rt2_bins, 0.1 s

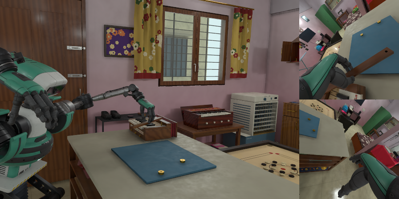R 344 -384 318, 0 0 -100, 100 0 0, 96, tips 15 -12 123, 21 106 124, 4 106 125, -13 107 122, -28 104 102. L 551 452 144, 7 -3 -100, -88 48 -8, 20, tips 15 -28 124, 23 -63 126, 7 -63 125, -10 -41 57, -21 -41 52. Base. Camera 718 -963 466, -11 98 -13, 99 11 2

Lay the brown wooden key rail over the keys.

0 128 128 128 128 128 128 0 128 128 128 128 128 128 128 128 128 128 128 128 128 128 128 128 149 128 128 127 155 242 128 128 128 128 128 128 128 128 128 128 128 128 128 128 128 128 128 128
